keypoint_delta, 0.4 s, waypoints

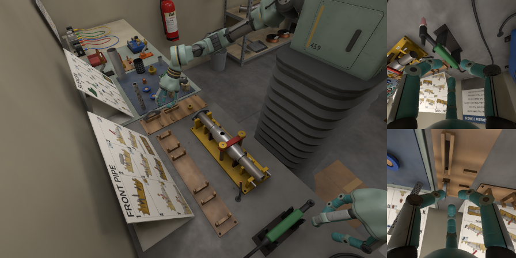R -183 595 670, -42 89 -17, 19 -10 -98, 30, tips 0 -23 146, 19 12 146, -20 12 147. L 282 497 110, -38 92 5, 45 24 -86, 42, tips 0 29 147, 25 -14 147, -25 -14 147. Base. Camera 687, -5 76 64, 100 7 0

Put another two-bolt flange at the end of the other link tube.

R475510498479490502514509505t500500500i500500500m500500500 L500500500502501496498499504t500500500i500500500m500500500 B500500500
